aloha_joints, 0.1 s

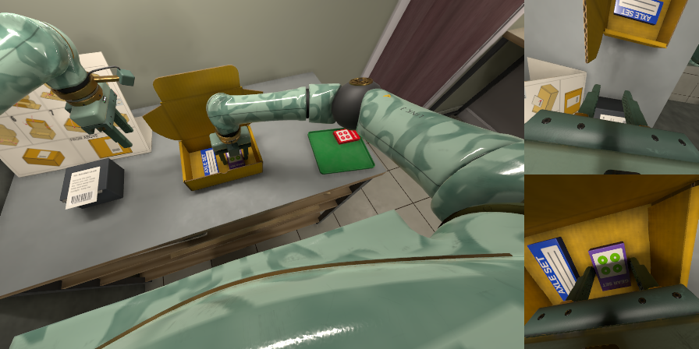R joints 77 13 -92 78 98 -94 96, 495 -33 19, 1 0 -100, -1 -100 0, 64. L joints 84 39 -73 89 120 -120 -3, 539 223 176, 0 -1 -100, -100 2 0, 40. Torso joints 309. Base. Camera 139 -19 546, 45 -14 -88, -30 -96 0
[1.469, 0.685, -1.281, 1.558, 2.099, -2.093, -0.046, 0.37, 1.337, 0.219, -1.614, 1.354, 1.716, -1.643, 1.679, 0.58, 0.309, 0.000, 0.000, 0.000]

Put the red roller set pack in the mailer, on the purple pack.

[1.469, 0.685, -1.281, 1.559, 2.099, -2.094, -0.046, 0.37, 1.342, 0.220, -1.614, 1.362, 1.721, -1.647, 1.685, 0.58, 0.309, 0.000, 0.000, 0.000]
